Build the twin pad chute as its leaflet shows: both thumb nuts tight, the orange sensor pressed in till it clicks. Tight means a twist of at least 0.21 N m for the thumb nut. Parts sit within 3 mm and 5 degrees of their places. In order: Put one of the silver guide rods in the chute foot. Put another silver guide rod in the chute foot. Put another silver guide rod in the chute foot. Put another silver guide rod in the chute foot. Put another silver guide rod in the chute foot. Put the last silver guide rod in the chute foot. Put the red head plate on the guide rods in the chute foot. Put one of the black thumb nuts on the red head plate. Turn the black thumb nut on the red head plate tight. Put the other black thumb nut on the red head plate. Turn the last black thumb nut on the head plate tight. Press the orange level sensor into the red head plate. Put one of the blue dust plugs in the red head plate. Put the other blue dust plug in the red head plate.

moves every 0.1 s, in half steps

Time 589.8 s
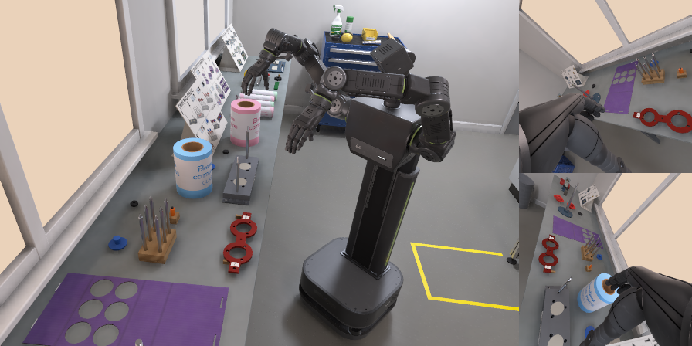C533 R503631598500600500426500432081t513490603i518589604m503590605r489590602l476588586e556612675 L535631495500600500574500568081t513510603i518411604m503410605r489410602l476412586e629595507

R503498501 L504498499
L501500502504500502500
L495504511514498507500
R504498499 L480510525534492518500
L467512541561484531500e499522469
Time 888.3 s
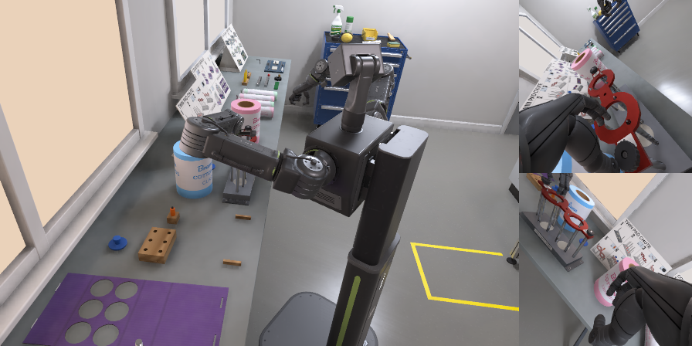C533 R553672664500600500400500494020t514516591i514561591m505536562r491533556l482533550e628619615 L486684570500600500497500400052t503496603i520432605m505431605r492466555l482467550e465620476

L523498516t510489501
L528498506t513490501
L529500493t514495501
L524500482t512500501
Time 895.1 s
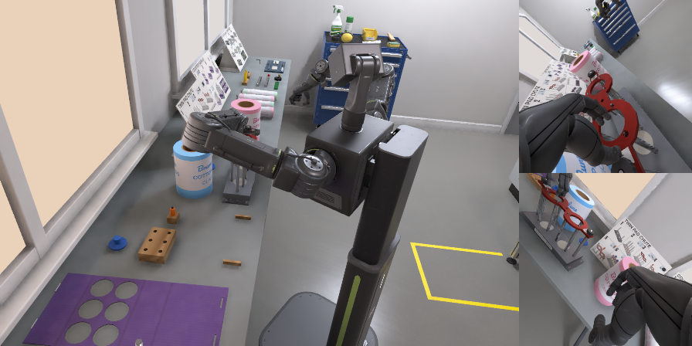C533 R554672664500600500400500494020t514516591i514561591m505536562r491533556l482533550e628619615 L490684572500600500497500400041t513485604i520432605m505431605r492466555l482467550e466618479

L519500478t504501500
L510500472t499505500
L503500469t497505500
L496500469t496507500e496494476
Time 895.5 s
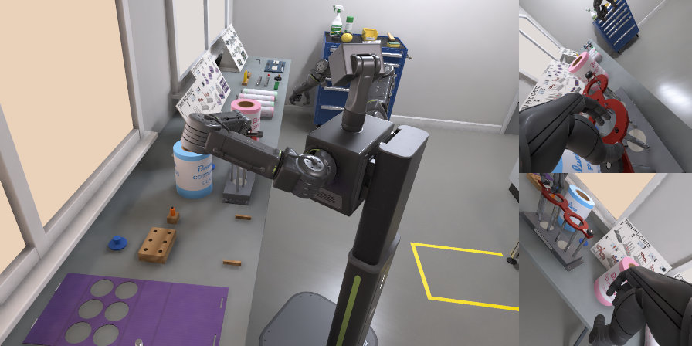C533 R554672664500600500400500494020t514516591i514561591m505536562r491533556l482533550e628618615 L491684568500600501497501400040t517484604i520432605m505431605r492466555l482467550e465618477

L489500469t495508500
L481500474t493509500
L476500482t492509500
L472500494t491507500
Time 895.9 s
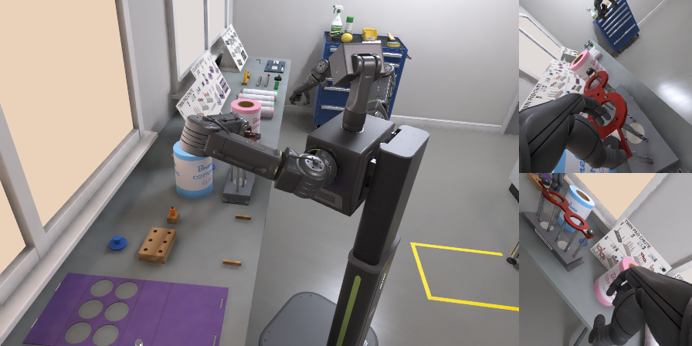C533 R554672664500600500400500494020t514516591i514561591m505536562r491533556l482533550e628618615 L489684564500600500498500400050t515494604i520432605m505431605r492466555l482467550e465618473

L476500507t491502500
L482498517
L491498523t497497500
L498498526t500495500
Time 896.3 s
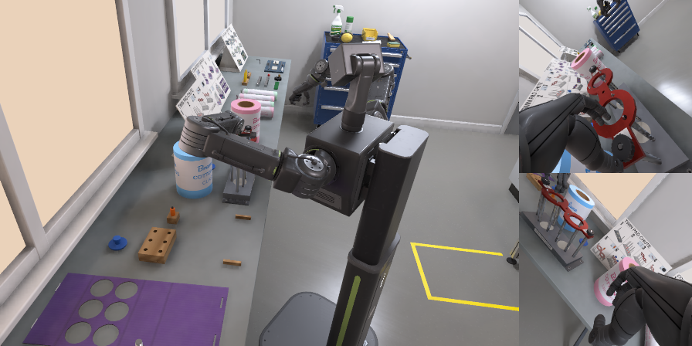C533 R554672664500600500400500494020t514516591i514561591m505536562r491533556l482533550e628618615 L485684567500600500497500400054t506498604i520432605m505431605r492466555l482467550e465618474

L504500528t502492500
L512500526t505490500
L519498521t508488500
L525498510t511489501
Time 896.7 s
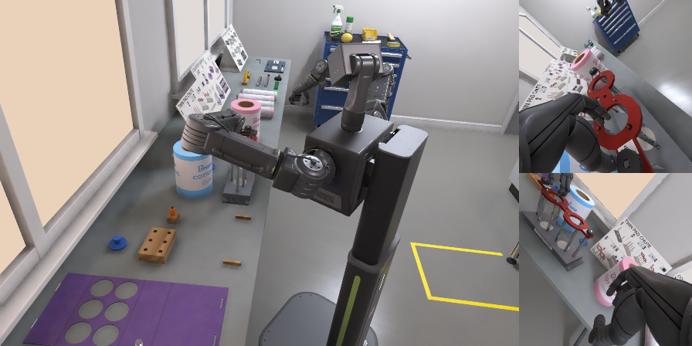C533 R553672664500600500400500494020t514516591i514561591m505536562r491533556l482533550e628618615 L486684571500600500497500400046t504490603i520432605m505431605r492466555l482467550e465619478

L529498500t512492501
L527498487t513496501e504490502
L521500477t508501500
L512500471t500504500
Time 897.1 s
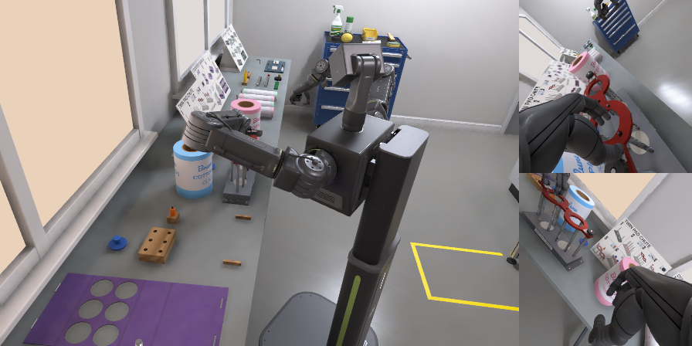C533 R554672664500600500400500494020t514516591i514561591m505536562r491533556l482533550e628619615 L491684570500600500497500400041t517485604i520432605m505431605r492466555l482467550e466618479

L503500469t497505500
L496500469t495506501
L489500469t494506501
L482500476t493508501
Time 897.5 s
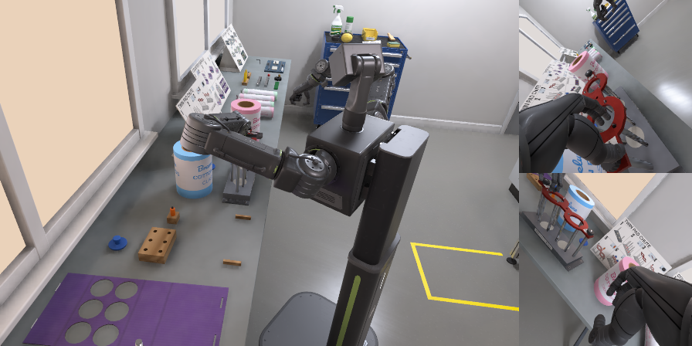C533 R554672664500600500400500494020t514516591i514561591m505536562r491533556l482533550e628618615 L491684565500600501497501400042t518486605i520432605m505431605r492466555l482467550e465617475

L476500482t492508500
L472502494t490507499
L473502506t489505499
L481500518t491500499
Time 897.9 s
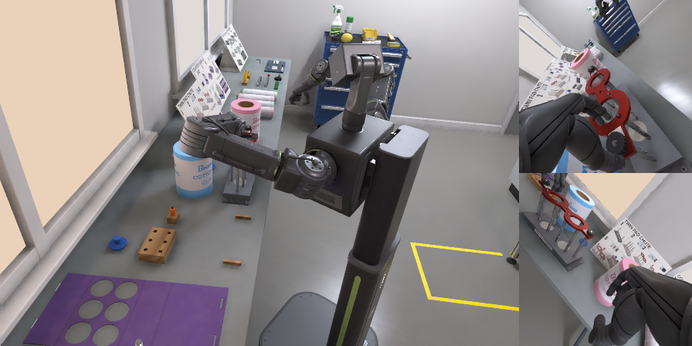C533 R554672664500600500400500494020t514516591i514561591m505536562r491533556l482533550e627618615 L486684565500600500498500400052t510496604i520432605m505431605r492466555l482467550e465618472

L489498524t495497500
L495498518t499495500
Lt502493500
L501498502t505492500
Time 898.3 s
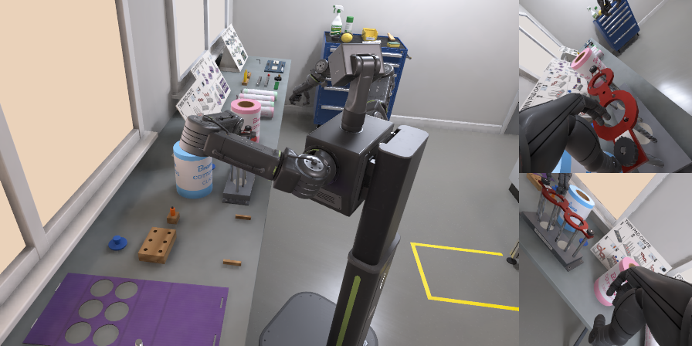C533 R554672664500600500400500494020t514516591i514561591m505536562r491533556l482533550e628619615 L485684568500600500497500400052t505496603i520432605m505431605r492466555l482467550e465619475

Lt506491501
Lt507490501
Lt508489501
L504492499t507492501i499504500m500504500
L504476499t507494501
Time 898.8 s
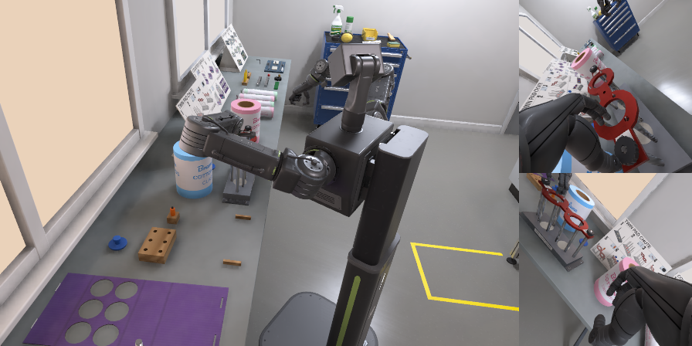C533 R554672664500600500400500494020t514516591i514561591m505536562r491533556l482533550e628619615 L485684568500600500497500400051t506495604i520432605m505432605r492466555l482467550e465619475

L506468494500492500500t506494501e507476496
L508470483500478500500t506495500i500501500e508468490
L512484468500460500500t504496500
L511494455500442500500t501496500
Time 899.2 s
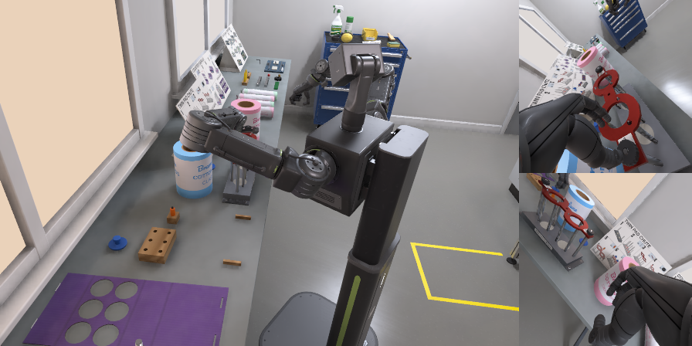C533 R554672664500600500400500494020t514516591i514561591m505536562r491533556l482533550e628619615 L486680566500600500508500400042t512490604i520435605m505435605r492466555l482467550e466614473

L509506456500430500500t501495500i500503500m500503500
L506520470500424500500t500498500i501500500m501500500
L503528486500428500500t500498500i500499500
L502526496500444500500m500499500e507504543
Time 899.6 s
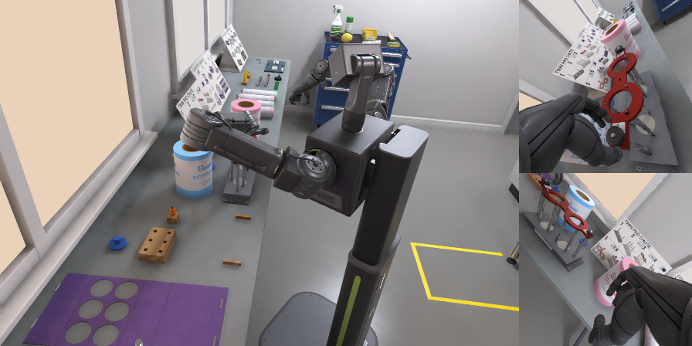C533 R554672664500600500400500494020t514516591i514561591m505536562r491533556l482533550e628618615 L487682560500600500548500412038t513486604i520436605m506436605r492466555l482467550e466614475

L502518499501462502500t500495500i500506500m500506500
L502508496501480502500t500490500i500512500m500512500
Lt500488500i500512500m500512500
Lt500497499i500501499m500501499
